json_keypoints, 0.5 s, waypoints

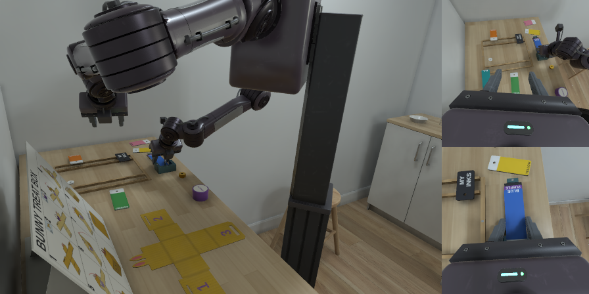R 469 -147 843, 45 -38 -81, -64 -77 0, 44. L 451 168 1091, 41 -58 -71, -82 -58 0, 59. Base. Camera -119 870 1379, 30 -88 -38, -94 -34 5
{"right": {"points": [414.4, -101.1, 939.6, 489.4, -122.4, 842.9, 448.4, -171.3, 842.9]}, "left": {"points": [401.8, 237.8, 1175.7, 418.4, 145.5, 1091.0, 482.9, 190.9, 1090.9]}, "base": [0.0, 0.0, 0.000]}

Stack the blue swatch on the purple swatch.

{"right": {"points": [414.9, -101.4, 939.1, 495.9, -115.2, 842.3, 442.7, -178.7, 842.3]}, "left": {"points": [402.0, 238.0, 1175.6, 418.6, 145.7, 1090.9, 483.1, 191.2, 1090.8]}, "base": [0.1, 0.1, 0.000]}
